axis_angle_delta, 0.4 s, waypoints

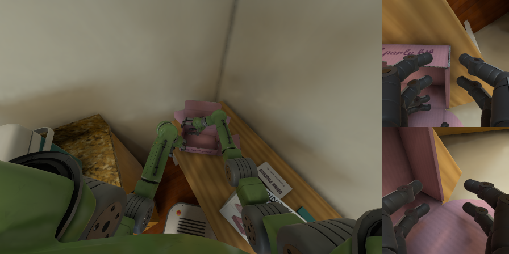R 598 122 121, 10 74 -66, 8 66 75, 55, tips 19 -38 147, 18 33 147, -18 33 147, -18 -32 146. L 460 149 112, 24 -7 -97, 2 100 -7, 34, tips 18 25 147, 18 -25 147, -18 -27 147, -18 25 147. Base. Camera 106 13 813, 59 9 -81, 16 -99 0

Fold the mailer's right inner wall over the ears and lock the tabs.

right position: -1.9 -8.9 2.0; rotation: -0.99 -0.14 0.09 13.9; gripper: 5.5; thumb: 0.0 0.2 0.0; index: 0.0 0.3 0.0; middle: 0.0 0.3 0.0; ring: 0.0 -0.4 0.0
left position: 6.0 0.1 0.0; rotation: -1.00 -0.06 0.00 0.5; gripper: 3.5; thumb: 0.0 0.0 0.0; index: 0.0 0.0 0.0; middle: 0.0 0.0 0.0; ring: 0.0 0.0 0.0
base: 0.0 0.0 0.0
